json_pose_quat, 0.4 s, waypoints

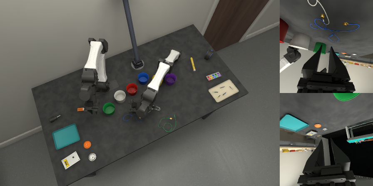R 269 -423 965, 61 -30 -73, 40 92 -5, 25. L 334 -192 860, -33 -60 -73, 90 -44 -4, 26. Camera 704 -323 2033, -37 18 -91, 44 90 0
{"right": {"position": [0.269, -0.423, 0.965], "rotation": [0.352, 0.180, 0.913, -0.097], "gripper": 0.025}, "left": {"position": [0.334, -0.192, 0.860], "rotation": [0.179, 0.786, 0.497, -0.322], "gripper": 0.026}}

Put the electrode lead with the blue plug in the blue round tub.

{"left": {"position": [0.336, -0.200, 0.861], "rotation": [0.193, 0.788, 0.491, -0.318]}}
